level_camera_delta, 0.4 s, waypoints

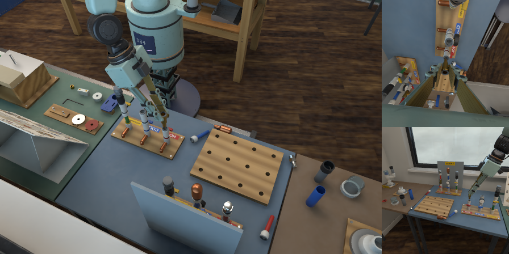R -128 782 657, 38 91 -18, 43 0 90, 24. Base. Camera 977, -2 80 60, 100 2 0

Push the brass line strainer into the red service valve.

R499515500501499498477 B500500500
